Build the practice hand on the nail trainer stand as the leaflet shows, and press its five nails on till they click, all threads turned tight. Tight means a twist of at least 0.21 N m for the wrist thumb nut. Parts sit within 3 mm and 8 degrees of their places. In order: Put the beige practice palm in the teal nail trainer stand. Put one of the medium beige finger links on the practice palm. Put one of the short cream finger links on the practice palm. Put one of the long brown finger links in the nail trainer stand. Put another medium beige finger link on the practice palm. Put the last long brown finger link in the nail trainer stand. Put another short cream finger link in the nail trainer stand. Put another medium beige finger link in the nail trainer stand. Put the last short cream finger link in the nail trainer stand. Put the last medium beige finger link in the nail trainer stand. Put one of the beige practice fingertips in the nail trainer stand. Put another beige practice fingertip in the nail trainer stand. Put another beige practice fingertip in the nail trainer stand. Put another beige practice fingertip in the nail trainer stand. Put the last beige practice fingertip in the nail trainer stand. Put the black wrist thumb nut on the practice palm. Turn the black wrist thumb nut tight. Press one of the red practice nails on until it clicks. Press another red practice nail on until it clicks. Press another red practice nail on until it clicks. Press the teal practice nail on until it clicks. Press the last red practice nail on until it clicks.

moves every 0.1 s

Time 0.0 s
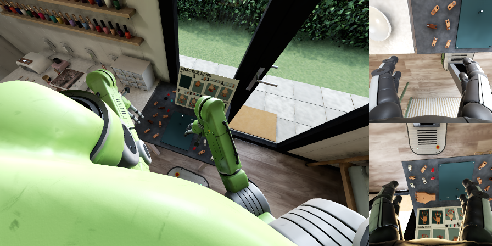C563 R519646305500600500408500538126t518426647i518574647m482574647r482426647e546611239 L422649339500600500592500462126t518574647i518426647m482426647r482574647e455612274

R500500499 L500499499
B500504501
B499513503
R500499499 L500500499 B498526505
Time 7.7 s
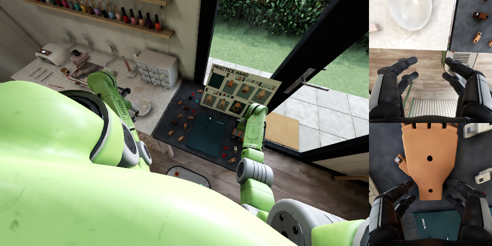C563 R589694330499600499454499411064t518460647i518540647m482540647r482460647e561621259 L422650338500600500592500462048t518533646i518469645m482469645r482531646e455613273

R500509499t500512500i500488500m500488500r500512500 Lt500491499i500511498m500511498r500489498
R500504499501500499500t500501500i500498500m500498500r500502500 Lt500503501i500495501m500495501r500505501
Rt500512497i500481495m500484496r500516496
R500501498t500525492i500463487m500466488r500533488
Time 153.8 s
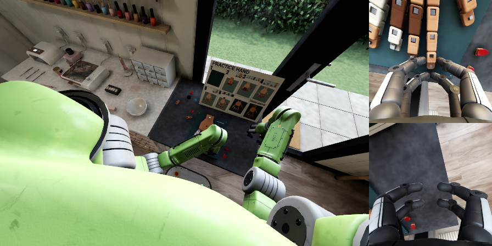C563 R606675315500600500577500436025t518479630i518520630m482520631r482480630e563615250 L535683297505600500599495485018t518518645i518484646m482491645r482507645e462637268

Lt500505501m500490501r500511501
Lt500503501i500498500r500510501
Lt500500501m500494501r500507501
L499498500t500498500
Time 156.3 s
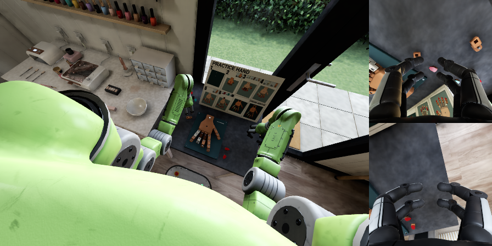C563 R606675314500600500577500436025t518479630i518520630m482520631r482480630e563615250 L503675368509600504463500593027t518522646i518478646m482478647r482521647e470634296

L467500556502452498500
L470501547503458498500
L475502538503465499500
L483504526502476499500
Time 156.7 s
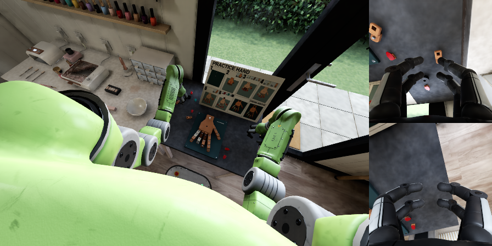C563 R606675314500600500577500436025t519479630i518520630m482520631r482480630e563615249 L491676388507599510417500556027t518522646i518478646m482478647r482521647e468630308

L490506515502485499500
L496506506501493500500
hold
hold
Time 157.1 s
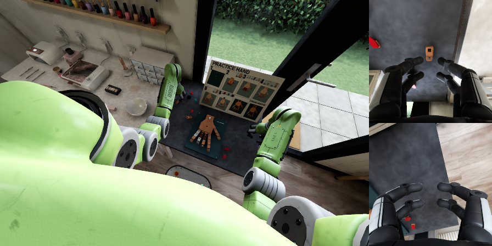C563 R606675314500600500577500436025t519479630i518520630m482520631r482480630e563615249 L488678393506599512410500544027t518522646i518478646m482478647r482521647e468629311

hold
hold
L501507498
L502515497t500498500i500502500m500503500r500497500
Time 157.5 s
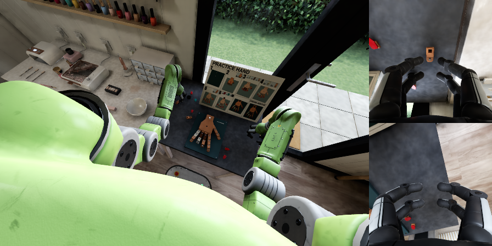C563 R606675314500600500577500436025t518479630i518520630m482520631r482480630e563615249 L488680392506599512410500544027t518522646i518478646m482478647r482521647e468630310

L501517497t500496500i500504500m500505500r500495500
L500512499m500505500
L500507499t500496500i500504500m500505500r500495500
L500502499t500496500i500504500m500505500r500495500
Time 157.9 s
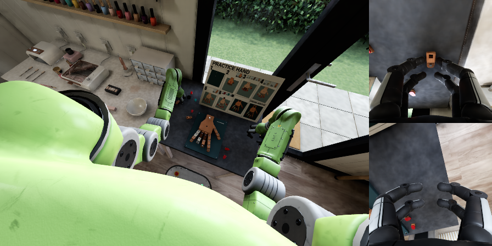C563 R606675314500600500577500436025t518479630i518520630m482520631r482480630e563615249 L489685392506599512410500544018t518517646i518483646m482484647r482516647e468631309

Lt500496500i500504500m500505500r500495500
Lt500499500i500504500m500505500r500495500
Lt500501500i500499500m500505500r500495500
Lm500505500r500495500
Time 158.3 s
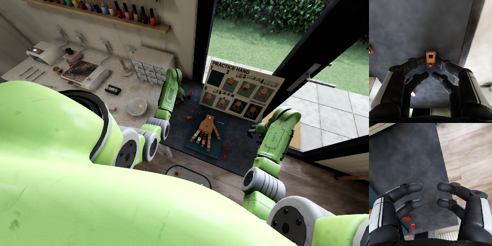C563 R606675314500600500577500436025t519479630i518520630m482520631r482480630e563615249 L489685392506599512410500544017t518516647i518483647m482490647r482510647e468631309

Lm500505500r500495500
Lm500505500r500495500
Lt500491497i500513496m500511495r500489495
Lt500483493i500525489m500522487r500478487
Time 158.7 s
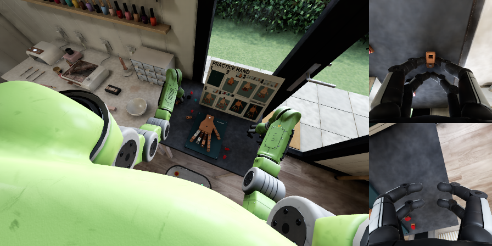C563 R606675314500600500577500436025t519479630i518520630m482520631r482480630e563615249 L489685392506599512410500544014t518515646i518485646m482494646r482506646e468631309

Lt500499499i500503499m500505498r500495498
Lt500491496i500513494m500516492r500484492
L500497499t500482492i500524488m500527485r500474485
L501486497500502500500t500478489i500529484m500532480r500469480
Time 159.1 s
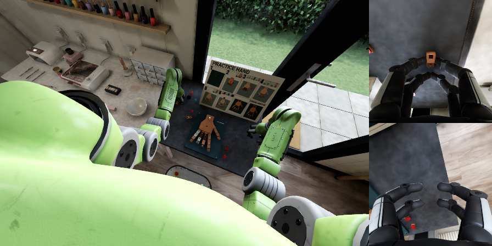C563 R606675314500600500577500436025t518479630i518520630m482520631r482480630e563615249 L489684392506599512410500544012t518514646i518486646m482495646r482505646e468631309

L503476493501507500500r500469480
L509475478501522500500
L516481461500539500500
L522489448499551500500t500480490
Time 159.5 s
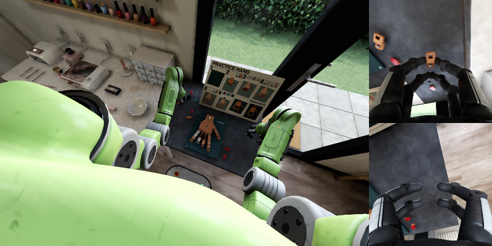C563 R606675314500600500577500436025t518479630i518520630m482520631r482480630e563615249 L493675381511599510433499574012t518513645i518486645m482496646r482505646e468633304

L523495443500556501500
L523499440500559501500
L521499439499560500500
L520499439499560500500
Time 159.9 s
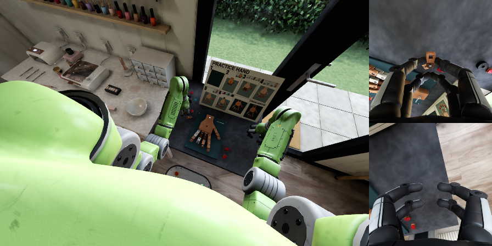C563 R606675314500600500577500436025t518479630i518520630m482520631r482480630e563615250 L503674357514599500509498600012t518513645i518486645m482496646r482505646e467636290

L518499440499559500500
L516500440499560500500
L515499441499560500500
L514499441499560500500
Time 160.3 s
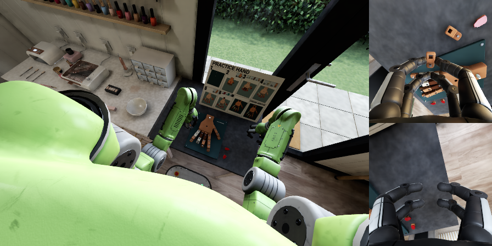C563 R606675314500600500577500436025t518479630i518520630m482520631r482480630e563615250 L509674333509599490580499560012t518513645i518486645m482496646r482505646e464634277

L513499443499559500500
L512500446499558500500
L511501449499556500500
L509503455499550499500
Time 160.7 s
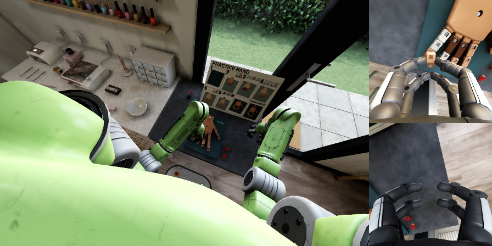C563 R606675315500600500577500436025t518479630i518520630m482520631r482480630e563615250 L514674311499599487599499484012t518513645i518486645m482496646r482505646e460629269

L507506464498541499500
L505511477499527500500
L502515488499514500500
L500511496
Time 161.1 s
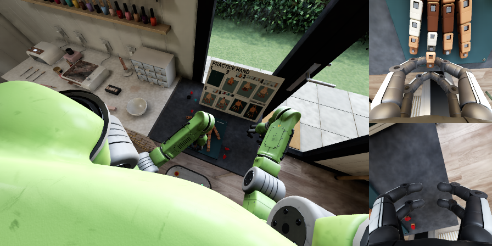C563 R606675315500600500577500436025t518479630i518520630m482520631r482480630e563615250 L515679303494599487588499452012t518513645i518486645m482496646r482505646e458629266

hold
hold
hold
L500502500
L502504502501499500500
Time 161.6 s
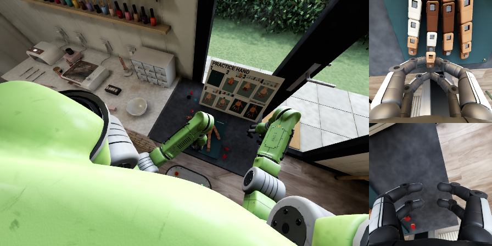C563 R606675315500600500577500436025t518479630i518520630m482520631r482480630e563615250 L516679303495599487588498453012t518513645i518486645m482496646r482505646e458629266

L501505502
L500503501
L500501501500500500500
L501501502
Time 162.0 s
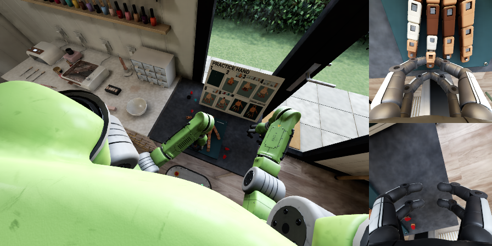C563 R606675315500600500577500436025t518479630i518520630m482520631r482480630e563615250 L516681304495599487588499453012t518513645i518486645m482496646r482505646e458630267

L501501501
Le501489501
L500501499
L499501499
